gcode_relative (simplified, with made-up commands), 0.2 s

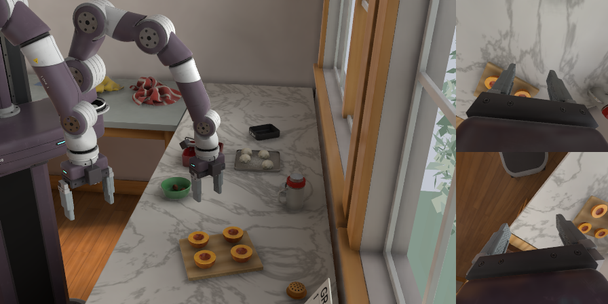R 350 22 220, 0 0 -100, 0 100 0, 94. L 351 395 104, -1 1 -100, 9 100 1, 65. Base. Camera 1293 -438 854, -64 63 -44, 69 72 1

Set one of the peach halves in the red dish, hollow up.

T2 G91 G1 X44.6 Y-6.7 Z-2.5
